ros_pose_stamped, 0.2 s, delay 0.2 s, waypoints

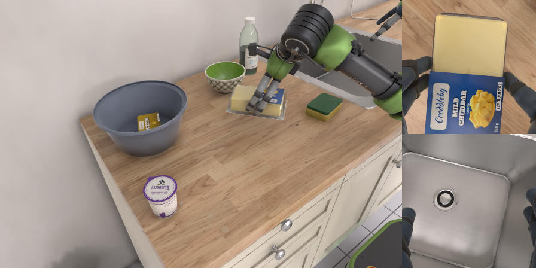R 588 -223 84, 54 16 -82, 34 -94 4, 126, tips 0 -75 146, 12 74 147, -12 74 147. L 523 447 95, 34 25 -91, 60 -80 0, 78, tips 0 46 145, 12 -49 147, -12 -51 147. Camera 69 901 500, 66 -40 -64, -56 -83 -7
right_pose: {position: {x: 0.5880, y: -0.2228, z: 0.0838}, orientation: {x: -0.940, y: -0.170, z: -0.296, w: 0.032}}
right_gripper: {position: 0.1261}
right_thumb: {thumb_x: 0.0000, thumb_y: -0.0748, thumb_z: 0.1456}
right_index: {index_x: 0.0115, index_y: 0.0736, index_z: 0.1467}
right_middle: {middle_x: -0.0115, middle_y: 0.0736, middle_z: 0.1467}
left_pose: {position: {x: 0.5229, y: 0.4470, z: 0.0953}, orientation: {x: -0.927, y: -0.307, z: -0.205, w: 0.066}}
left_gripper: {position: 0.0780}
left_thumb: {thumb_x: 0.0000, thumb_y: 0.0455, thumb_z: 0.1450}
left_index: {index_x: 0.0115, index_y: -0.0486, index_z: 0.1467}
left_middle: {middle_x: -0.0115, middle_y: -0.0505, middle_z: 0.1467}

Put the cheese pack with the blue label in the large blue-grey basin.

right_pose: {position: {x: 0.5878, y: -0.2233, z: 0.0838}, orientation: {x: -0.940, y: -0.176, z: -0.292, w: 0.032}}
left_pose: {position: {x: 0.5369, y: 0.4703, z: 0.1188}, orientation: {x: -0.927, y: -0.307, z: -0.206, w: 0.067}}
left_gripper: {position: 0.0632}
left_thumb: {thumb_x: 0.0000, thumb_y: 0.0181, thumb_z: 0.1404}
left_index: {index_x: 0.0115, index_y: -0.0254, index_z: 0.1447}
left_middle: {middle_x: -0.0115, middle_y: -0.0263, middle_z: 0.1446}
